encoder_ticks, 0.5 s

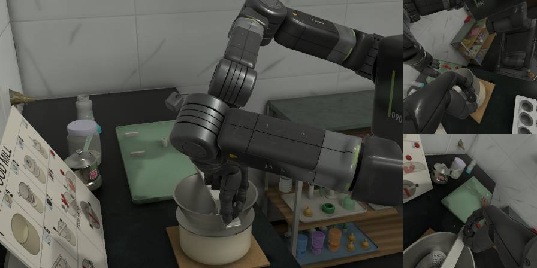R joints 115 5 -112 75 96 -108 145, 521 -76 153, 0 1 -100, 13 -99 -1, 23, tips 14 28 124, 23 66 125, 7 66 125, -10 43 56, -22 42 51. L joints 96 26 -83 60 125 -97 -86, 523 119 153, 0 0 -100, 58 82 0, 23, tips 15 -27 124, 24 -65 125, 6 -65 125, -10 -43 56, -22 -42 51. Torso joints 259. Base. Camera 739 738 589, -23 -88 -41, -97 26 -1
3359,2104,770,2903,3136,824,3695,23,14,28,124,23,66,125,7,66,125,-10,43,56,-22,42,51,3143,2341,1100,2732,3470,948,1068,23,15,-27,124,24,-65,125,6,-65,125,-10,-43,56,-22,-42,51,259,0,0,2048

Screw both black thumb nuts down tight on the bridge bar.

3414,2266,766,3188,2921,1090,3292,36,15,20,125,23,71,125,7,71,125,-10,41,64,-22,40,56,3199,2531,1014,3068,3320,1355,1720,34,15,-22,124,24,-72,125,6,-70,125,-10,-41,64,-22,-41,56,258,0,0,2048
